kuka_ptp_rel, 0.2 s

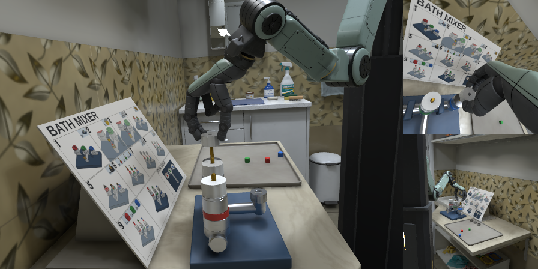R joints 14 23 93 -35 -100 60, 612 -246 193, 0 0 -100, 9 -100 0, 36, tips 19 28 148, 31 83 150, 8 83 150, -13 51 67. Torso joints 753. Base. Camera 1104 140 337, -75 -62 -23, -63 78 -7

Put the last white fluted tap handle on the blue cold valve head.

PTP_REL {A1 -0.03, A2 -0.17, A3 -0.37, A4 0.04, A5 0.43, A6 0.33}
GRIP(20.5)
